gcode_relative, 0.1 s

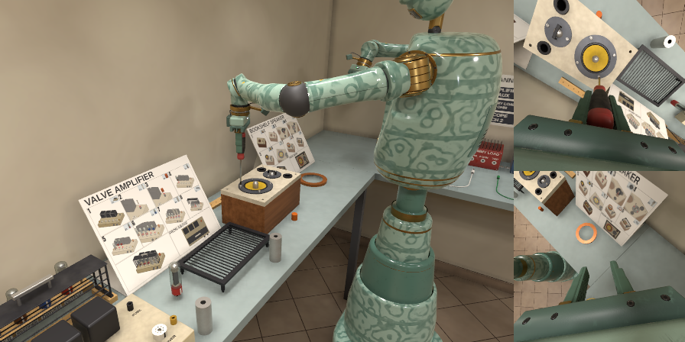R 405 -390 394, 24 38 -89, 83 -55 -1, 40. L 533 332 298, 1 1 -100, -39 92 0, 29. Base. Camera -181 1318 735, 50 -77 -40, -84 -55 0

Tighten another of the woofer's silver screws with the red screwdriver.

T2 G91 G1 X0.0 Y0.0 Z0.0 A-0.1 B-0.3 C10.0 S0.5
